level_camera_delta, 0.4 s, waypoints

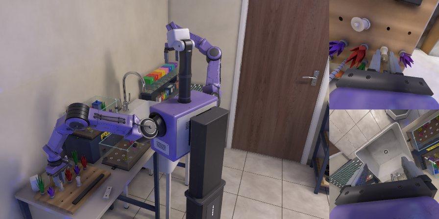R 48 391 1681, 0 100 0, -72 0 -70, 94. L -558 880 1025, -1 100 0, -40 0 -92, 23. Base. Camera 929, 0 41 91, 100 1 0

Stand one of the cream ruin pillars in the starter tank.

R500500500 L502461502500500500497 B500500500
